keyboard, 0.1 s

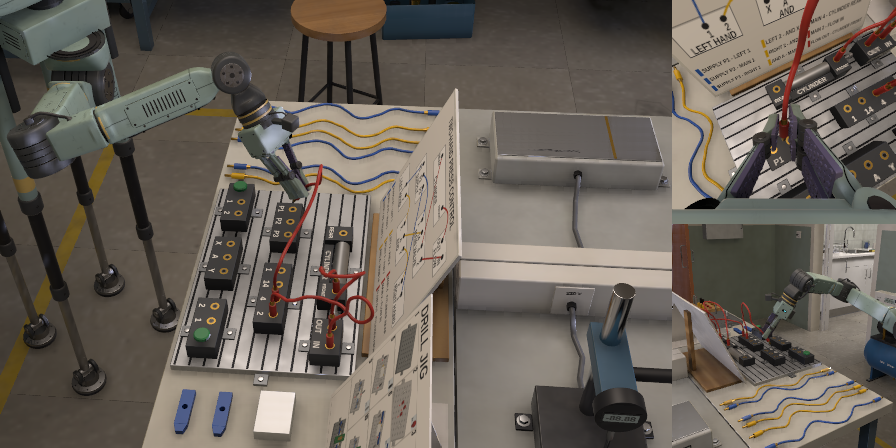R -86 1062 1249, 47 84 -29, -55 1 -84, 12. Base. Camera 1199, -1 68 73, 100 2 0

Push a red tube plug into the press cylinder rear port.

> d5 s7 k2 q7 l5 x12
